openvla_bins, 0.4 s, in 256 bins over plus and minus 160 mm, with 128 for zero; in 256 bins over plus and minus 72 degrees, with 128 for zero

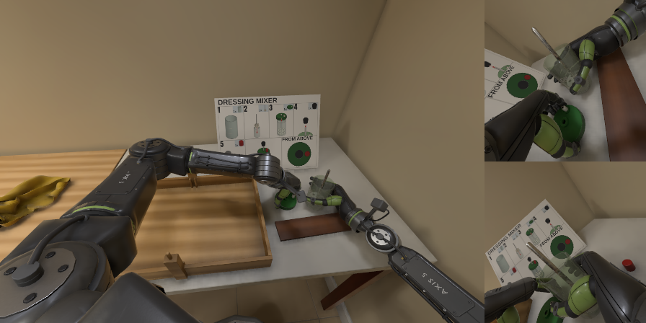R 235 98 603, -86 -13 49, 47 -59 66, 73, tips 15 6 125, 21 100 126, 4 89 125, -12 89 121, -28 94 107. L 155 133 623, 0 76 65, -78 41 -47, 72, tips 15 -4 124, 21 -92 126, 4 -91 125, -12 -88 122, -27 -92 108. Base. Head 28 41. Camera 524, 0 -76 -66

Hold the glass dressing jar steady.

128 128 128 128 128 128 197 128 127 128 128 128 128 128 123 128 128 123 128 128 121 129 128 128 128 128 128 128 142 130 101 123 128 143 128 128 134 127 128 129 128 128 130 128 128 128 128 128 128
